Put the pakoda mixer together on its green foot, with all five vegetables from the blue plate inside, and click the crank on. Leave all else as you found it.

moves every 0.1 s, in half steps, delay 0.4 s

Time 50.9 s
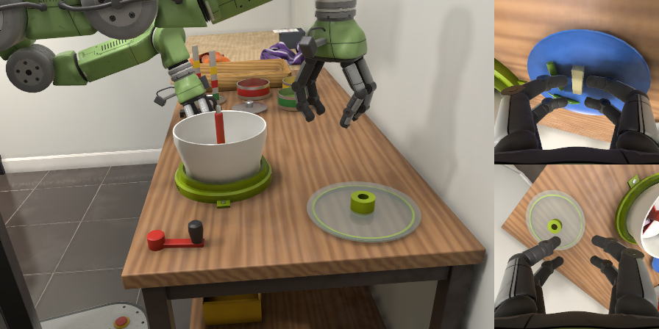C527 R532563416501600500420500559046t518469647i518531647m482530646r482469646e456514406 L471601497536592482496521598024t518520630i518480630m482479631r482520631e374554493

R495522419500518500500 Lt500497501i500505500m500505500r500495500
R494528396500522500500 Lt500498501i500505500m500505500r500495500
R492530386500524500500 Lt500498500i500505500m500505500r500495500
R492530386500526502500 Lt500502500i500499500m500505500r500495500
R493528392500524502500 Li500499500m500505500r500495500
R494524405500522500500 Lm500505500r500495500
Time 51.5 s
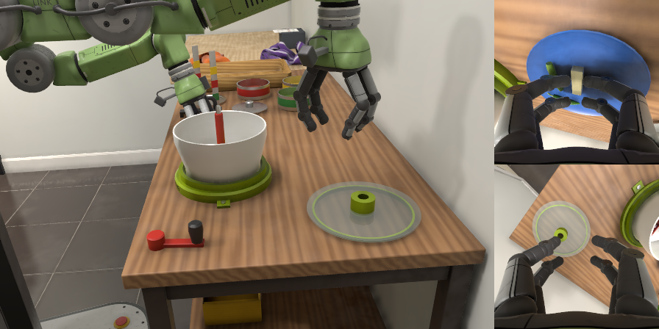C527 R531565409501600500423500564046t518469647i518531647m482531646r482469646e455516402 L471602497535592482496521598016t518516630i518484630m482484631r482516631e374554493

R495518427498516500500 Lm500505500r500495500
R497512450498512500500 Lt500498500i500503499m500502499r500498499
R497504475 Lt500495499i500506497m500504497r500496497
R497500493 L498496502t500496499i500505498
L498476502i500505498
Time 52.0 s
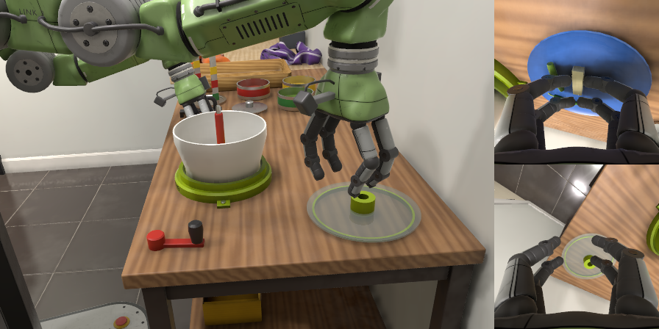C527 R530573378500600501440499580046t518469647i518531647m482531646r482469646e455520390 L471602497535592482496521598015t518516630i518485631m482492631r482508631e374554493

L501450496t500497499
L511426476504496499500
L521410449509492498500i500505498m500504498r500496498
L532404427511488496500t500496498
L540406412511484494500i500506498m500505498r500495498
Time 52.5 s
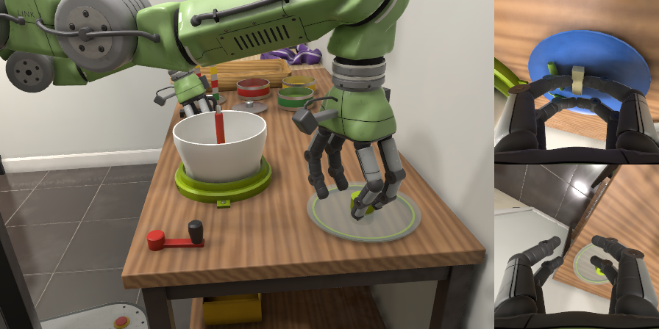C527 R530575371500600500444499583046t518469647i518531647m482531646r482469646e455520388 L471600497535592482496521598012t518514630i518487630m482493630r482506630e374554493

L544412403511484494500i500506497m500505497r500495497
L547416398512484492500t500495498
L547420396512484492500i500507497
L547426396512482492500m500505497r500495497
L545436397512484490500t500495497m500506497r500494497
